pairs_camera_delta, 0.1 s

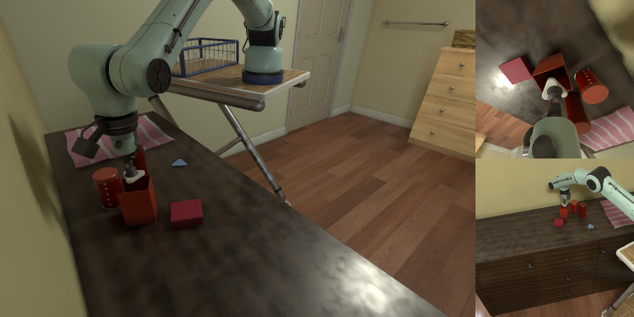R -211 31 492, 0 86 50, -99 5 -9, 0. Camera 385, 0 -86 -50

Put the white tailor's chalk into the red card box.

position x=-1 y=+15 z=+9
